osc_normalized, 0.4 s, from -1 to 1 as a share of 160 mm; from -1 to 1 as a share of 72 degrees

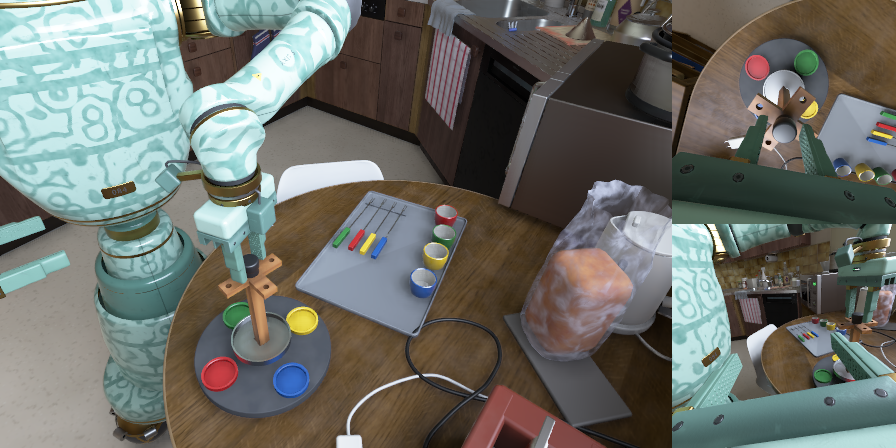R 376 -107 262, -22 97 -7, 97 22 11, 110. L 516 125 227, 1 1 -100, -58 82 1, 40. Base. Camera 938 8 648, -65 41 -64, 52 85 1

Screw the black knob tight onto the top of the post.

[0.000, 0.000, 0.000, 0.000, 0.000, 0.000, -1.00, -0.001, -0.001, -0.003, -0.003, -0.001, 0.155, 0.27, 0.000, 0.000, 0.000]
